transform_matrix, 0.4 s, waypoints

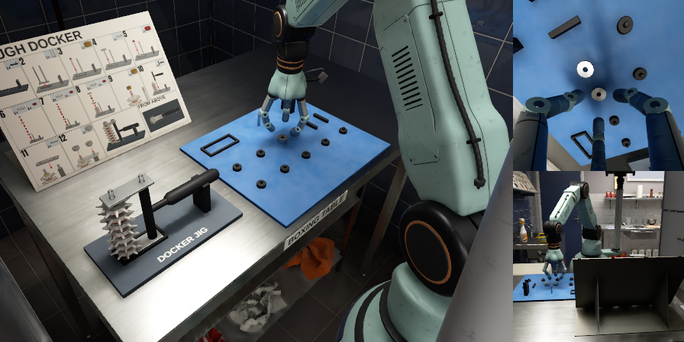R 441 -260 66, 0 0 -100, -49 87 0, 47, tips 0 -31 146, 28 16 147, -27 16 147. Base. Camera -13 423 598, 47 -60 -65, -76 -64 4
matrix: -0.869 -0.495 -0.004 0.441 -0.495 0.869 -0.003 -0.260 0.005 -0.001 -1.000 0.066; gripper: 0.047; thumb: 0.000 -0.031 0.146; index: 0.028 0.016 0.147; middle: -0.027 0.016 0.147
base: 0.000 0.000 0.000

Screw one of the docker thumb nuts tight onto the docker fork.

matrix: -0.869 -0.494 -0.003 0.441 -0.494 0.869 -0.005 -0.260 0.005 -0.003 -1.000 0.060; gripper: 0.040; thumb: 0.000 -0.027 0.147; index: 0.023 0.013 0.147; middle: -0.022 0.013 0.147
